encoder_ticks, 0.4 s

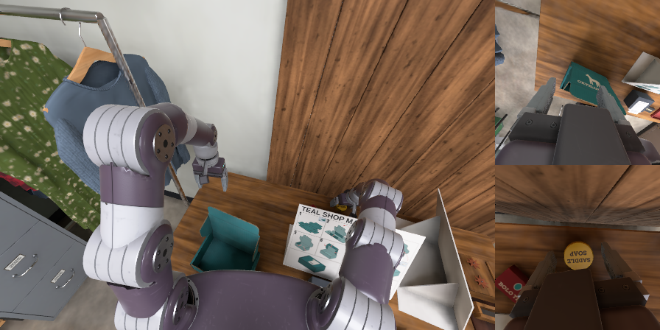R joints 30 88 -1 56 20 24 -48, 567 -447 22, 28 0 -96, 0 -100 0, 88. L joints -5 18 10 107 0 48 0, 420 158 341, -5 1 -100, -9 -100 0, 80. Torso joints 829. Base. Camera 22 4 904, 67 5 -74, 7 -100 0
2391,3049,2037,2680,2276,2323,1507,88,1993,2248,2158,3266,2045,2597,2046,80,829,0,0,2048

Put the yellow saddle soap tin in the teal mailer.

2391,3049,2036,2679,2274,2326,1509,22,1993,2248,2158,3266,2045,2597,2046,80,829,0,0,2048
